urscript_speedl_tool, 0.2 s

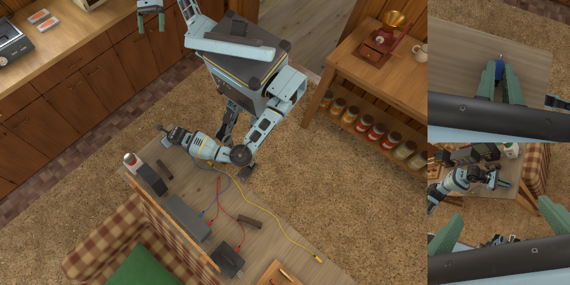R -321 861 1017, -4 66 -75, -88 33 33, 110. L -314 1291 696, -46 79 39, 64 0 77, 12. Base. Camera 1308, -4 89 46, 100 5 0

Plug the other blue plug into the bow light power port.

speedl(in_tool([0.000, 0.000, 0.000, 0.00, 0.00, 0.00]), a=5) # right
rq_move(0) # right
speedl(in_tool([0.046, -0.002, -0.061, 0.01, 0.00, -0.02]), a=5) # left
rq_move(255) # left
set_base([0.000, 0.000, 0.00])
